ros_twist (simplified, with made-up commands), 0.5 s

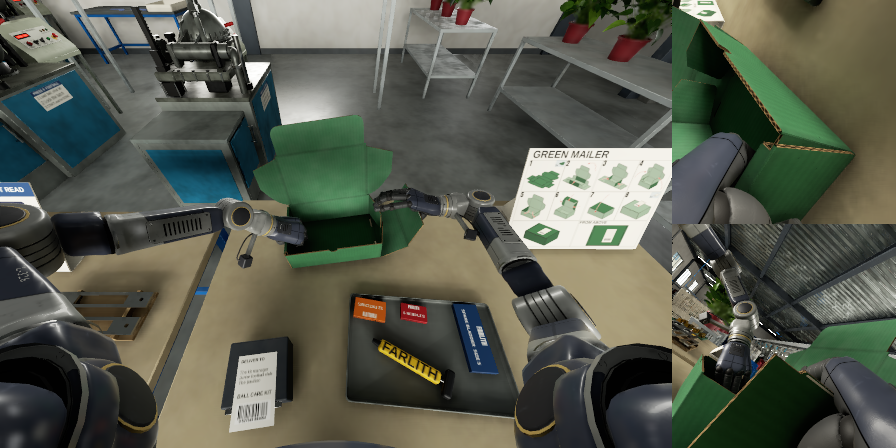R 539 -154 891, 4 76 -65, 4 65 76, 96, tips 15 -15 121, 21 106 124, 4 106 125, -13 106 122, -28 103 103. L 514 131 798, 36 6 -93, -1 100 6, 4, tips 14 -33 123, 17 -52 124, 3 -52 124, -12 -52 120, -28 -51 109. Base. Head 0 50. Camera 110 -1 1377, 64 0 -77, 0 -100 0

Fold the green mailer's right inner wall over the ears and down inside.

right_twist: {linear: {x: 0.000, y: 0.000, z: 0.000}, angular: {x: 0.00, y: 0.00, z: 0.00}}
right_gripper: {position: 0.091}
right_thumb: {thumb_x: 0.000, thumb_y: 0.000, thumb_z: 0.000}
right_index: {index_x: 0.000, index_y: 0.000, index_z: 0.000}
right_middle: {middle_x: 0.000, middle_y: 0.000, middle_z: 0.000}
right_ring: {ring_x: 0.000, ring_y: 0.000, ring_z: 0.000}
right_little: {little_x: 0.000, little_y: 0.000, little_z: 0.000}
left_twist: {linear: {x: -0.001, y: 0.001, z: 0.001}, angular: {x: 0.00, y: 0.00, z: 0.00}}
left_gripper: {position: 0.000}
left_thumb: {thumb_x: 0.000, thumb_y: 0.000, thumb_z: 0.000}
left_index: {index_x: 0.000, index_y: -0.002, index_z: 0.002}
left_middle: {middle_x: 0.000, middle_y: 0.000, middle_z: 0.000}
left_ring: {ring_x: 0.000, ring_y: 0.000, ring_z: 0.000}
left_little: {little_x: 0.000, little_y: 0.000, little_z: 0.000}
cmd_vel: {linear: {x: 0.000, y: 0.000}, angular: {z: 0.000}}
head: {pan: 0.00, tilt: 0.00}
